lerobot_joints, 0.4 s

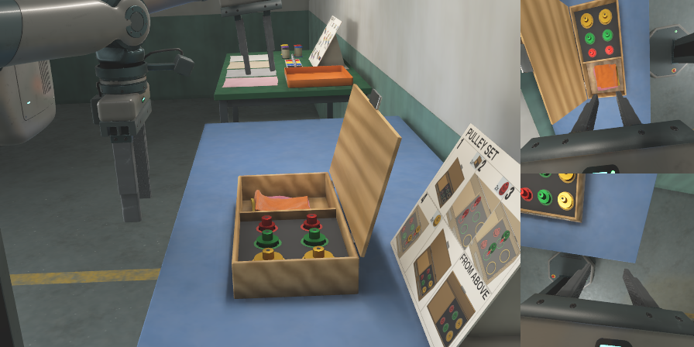R joints 127 79 -121 135 -82 89 -126, 396 -401 1058, 0 1 -100, 0 -100 -1, 77. L joints 102 28 -81 104 98 -100 -13, 587 99 1166, 10 0 -99, -99 -1 -10, 42. Torso joints 753. Base. Camera 579 -1211 1379, 0 94 -33, 100 -1 -4
{"right_j1.pos": 126.7, "right_j2.pos": 78.9, "right_j3.pos": -121.1, "right_j4.pos": 135.0, "right_j5.pos": -81.8, "right_j6.pos": 88.5, "right_j7.pos": -126.1, "right_grip.pos": 60, "left_j1.pos": 101.6, "left_j2.pos": 28.5, "left_j3.pos": -81.3, "left_j4.pos": 103.8, "left_j5.pos": 97.5, "left_j6.pos": -99.7, "left_j7.pos": -13.3, "left_grip.pos": 33, "t1.pos": 753.0, "forward.pos": 0.0, "left.pos": 0.0, "turn_left.pos": 0.0}

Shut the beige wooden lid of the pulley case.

{"right_j1.pos": 126.7, "right_j2.pos": 78.9, "right_j3.pos": -121.1, "right_j4.pos": 135.0, "right_j5.pos": -81.7, "right_j6.pos": 88.5, "right_j7.pos": -126.1, "right_grip.pos": 60, "left_j1.pos": 102.0, "left_j2.pos": 20.0, "left_j3.pos": -83.2, "left_j4.pos": 88.7, "left_j5.pos": 91.4, "left_j6.pos": -97.2, "left_j7.pos": -21.2, "left_grip.pos": 33, "t1.pos": 753.2, "forward.pos": -0.2, "left.pos": 0.0, "turn_left.pos": 0.0}
